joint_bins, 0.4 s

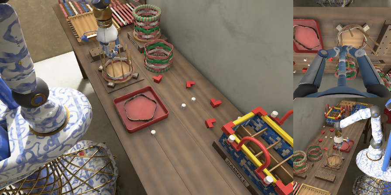R joints -18 4 1 118 0 59 -41, 392 115 182, 0 0 -100, 50 86 0, 0, tips 0 -7 147, 6 4 147, -6 4 148. Torso joints 476. Base. Camera 195 -593 757, 29 56 -77, 88 -48 -1

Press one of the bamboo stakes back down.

128 132 128 134 128 118 128 1 128 128 128 128 128 128 128 128 128 128 128 128 128
